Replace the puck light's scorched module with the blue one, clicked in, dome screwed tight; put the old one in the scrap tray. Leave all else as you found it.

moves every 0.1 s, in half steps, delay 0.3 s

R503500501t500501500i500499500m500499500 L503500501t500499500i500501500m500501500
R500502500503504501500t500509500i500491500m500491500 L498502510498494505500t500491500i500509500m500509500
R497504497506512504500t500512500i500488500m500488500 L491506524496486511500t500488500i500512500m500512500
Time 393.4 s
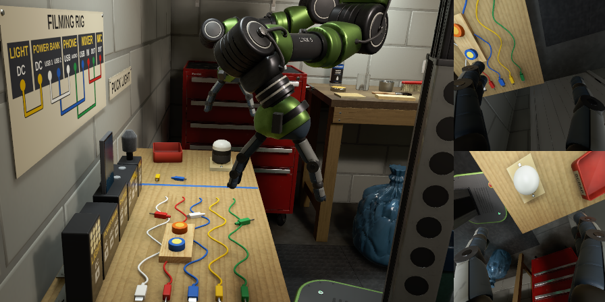C518 R507567571500600500406500533126t500425646i512574647m488574647e572488593 L524567415500600500594500467126t500575645i512426647m488426647e570502481

R493506494513528509500t500511500i500489500m500489500 L479512549493470523500t500489500i500511500m500511500
R487510491523546516500t500510499i500490499m500490499 L465518578490452535500t500489500i500511500m500511500
R486510489528564518500t500511500i500489500m500489500 L458516601488434545500t500489500i500511500m500511500
R487510486532576521500t500511500i500489500m500489500 L457510612490420549500t500489500i500511500m500511500
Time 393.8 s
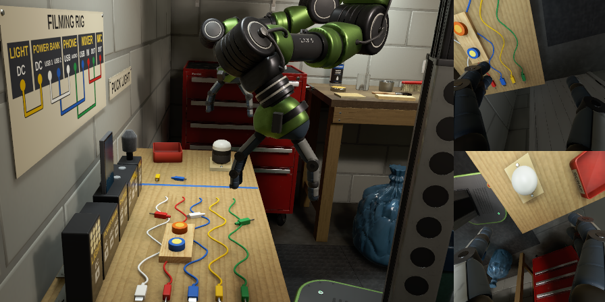C518 R506567570499600502407498537112t500434646i512564647m488564647e572488593 L523567418496600499596503471113t500566646i512436647m488436647e571503482

R491508486529584520500t500512500i500488500m500488500 L463502616493412547500t500489500i500511500m500511500
R495506485524588520500t500511500i500489500m500489500 L471494615498408543500t500498500i500499500m500499500
R500504485520590519500t500505500i500497500m500496500 L480488610504406538500t500488500i500509500m500509500
R506504484515594517500t500520498i500485499m500485499 L490486608509404533500t500497500i500504500m500504500
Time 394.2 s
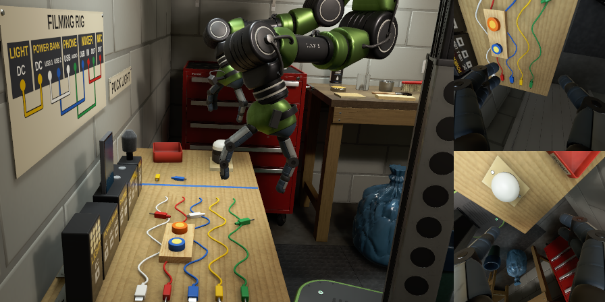C518 R503569569493598521428481566088t500447646i512552647m488552647e575490591 L515570433475596485596527508088t500553646i512448647m488448647e579505491

R507504481510594517500t500505500i500496500m500496500 L497484607515402528500t500496500i500504500m500504500
R509502481505596515500t500520497i500484498m500484498 L504482608522402523500t500494500i500504500m500504500
R510504478499596516500t500493500i500504500m500504500 L505482612530402517500t500479497i500515499m500515499
R506504475494598516500 L508482617534402511500t500500499i500500499m500500499
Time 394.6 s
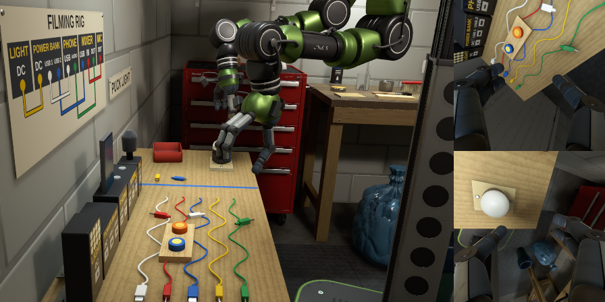C518 R503569567497594534467467588070t500456646i512544647m488544647e579493589 L511568449467590471574544551074t500545646i512454647m488454647e591506500

R503506472490596516500 L507482625542402505500i500498500m500498500
R498506472485596516500 L508482631546402499500t500512501
R494504472482590517500 L504480633550406494500
R490502474477582517500 L501478632552414489500
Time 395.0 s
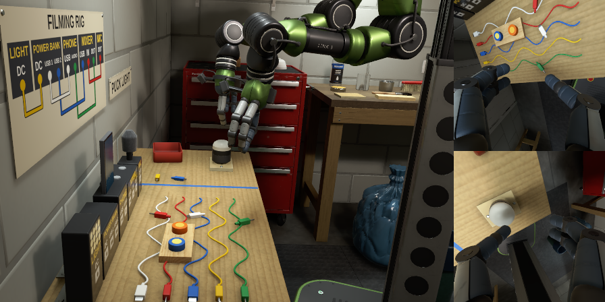C518 R504570562510594533530466589063t500460645i512540646m488540646e583495588 L512564471478592467521538590058t500536645i512461646m488461646e600506504

R489500476478566515500 L497480614548430489500
R490500483484548512500 L496482586538450491500
R494502492490530507500 L496490554523470494500
hold
